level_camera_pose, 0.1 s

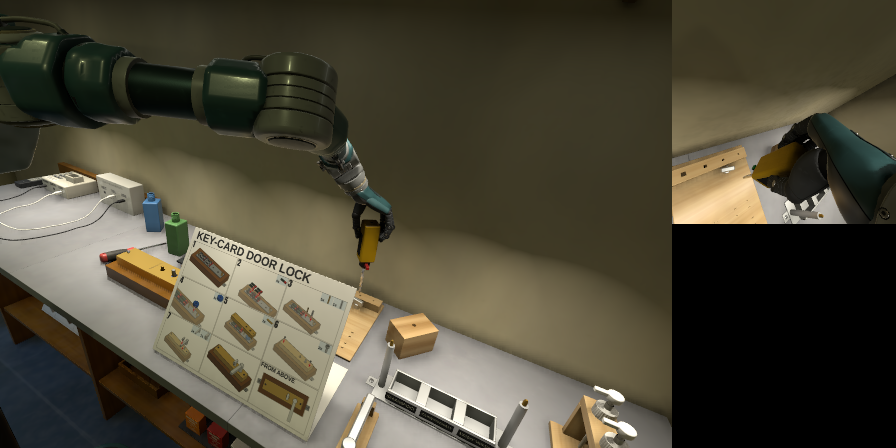R 128 364 741, 1 100 -1, 98 -1 21, 36, tips 15 19 124, 20 70 126, 4 70 126, -13 69 122, -28 65 109. Base. Camera 637, 5 42 90, 99 -11 0
R532591435501600499598499521036t500500500i500500500m500500500r500500500l500500500 B500500500

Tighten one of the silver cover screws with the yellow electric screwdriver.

R520591441501600499599499515021t500533489i500481495m501489496r500495499
